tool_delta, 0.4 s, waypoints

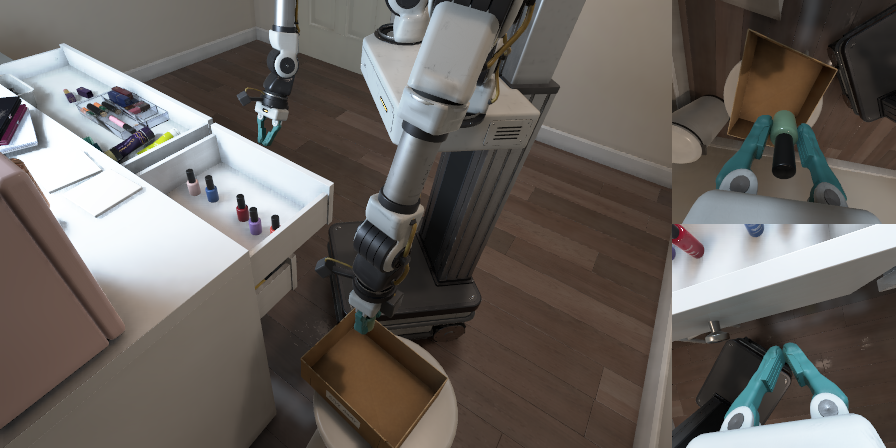R -159 570 869, -25 91 -34, -80 0 60, 0. L 81 590 366, 0 100 1, 60 -1 80, 25. Camera 1252, 3 71 71, 100 -4 0

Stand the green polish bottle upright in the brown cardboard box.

R500500500 L445492609501499500475
